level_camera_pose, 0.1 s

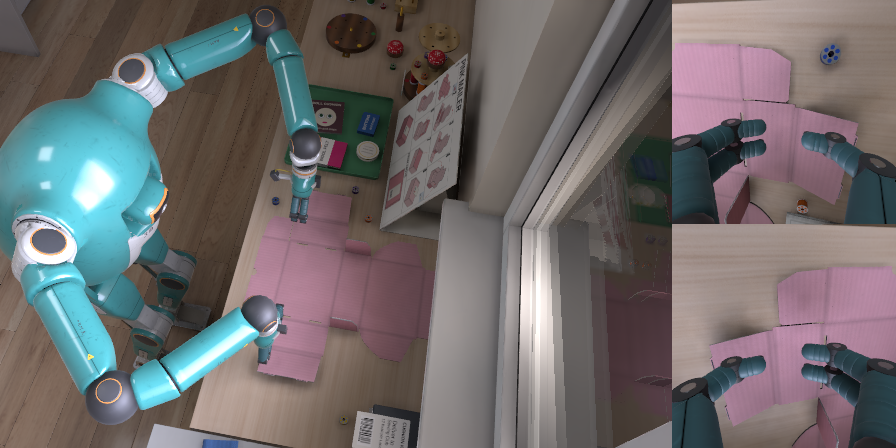R -105 1363 507, 3 99 17, 17 -17 97, 34, tips 0 -27 129, 12 25 130, -12 25 131. L -42 1364 852, -4 99 -16, 18 16 97, 34, tips 0 26 130, 12 -25 131, -12 -25 131. Base. Camera 2234, 3 86 51, 100 -3 0
R474841377503599517517483597034t500500500i500500500m500500500 L490841463496599484518516597034t500500500i500500500m500500500 B500500500

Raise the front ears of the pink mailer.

R465844380503598517517482597034 L480844463496599485518515597034
